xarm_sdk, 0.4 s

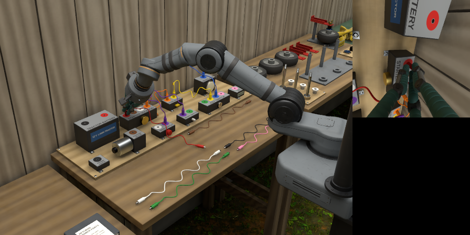R 815 227 95, 59 -8 -81, 51 81 30, 9. Base. Camera -401 1159 937, 61 -61 -50, -70 -71 1
arm.set_servo_cartesian([815.2, 226.9, 95.0, 159.8, 30.9, 136.8])
arm.set_gripper_position(60)
base.move(0.0, 0.0, 0.0)

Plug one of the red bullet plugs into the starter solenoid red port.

arm.set_servo_cartesian([815.2, 226.8, 97.2, 160.8, 30.0, 137.2])
arm.set_gripper_position(0)
